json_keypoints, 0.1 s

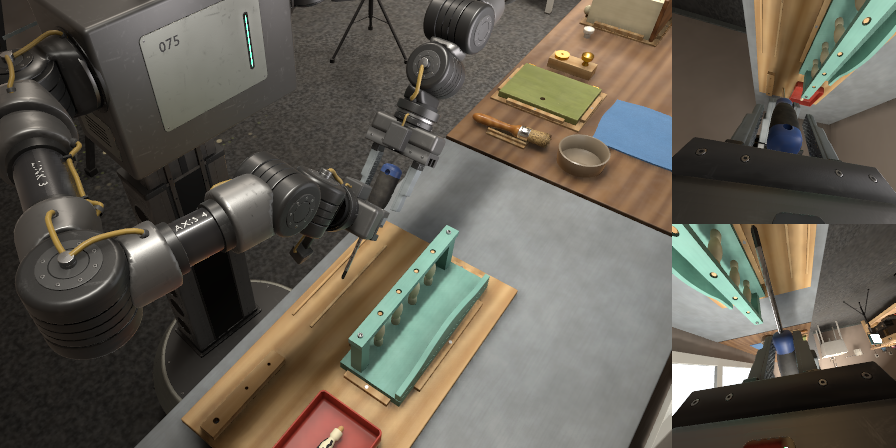R 430 58 234, -10 69 -71, -99 -13 1, 25. L 428 81 259, 9 -67 -74, 99 14 0, 56. Base. Camera 860 -433 925, -49 47 -74, 71 71 -2
{"right": {"points": [442.3, -25.5, 319.7, 452.9, 60.8, 234.0, 407.9, 54.8, 234.3]}, "left": {"points": [417.0, 161.7, 347.1, 465.3, 86.6, 258.5, 390.5, 76.1, 258.8]}, "base": [0.0, 0.0, 0.000]}

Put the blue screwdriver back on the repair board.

{"right": {"points": [442.3, -25.7, 320.0, 440.4, 59.1, 234.5, 420.5, 56.4, 234.6]}, "left": {"points": [415.4, 170.5, 357.0, 463.7, 95.4, 268.3, 388.9, 85.0, 268.6]}}
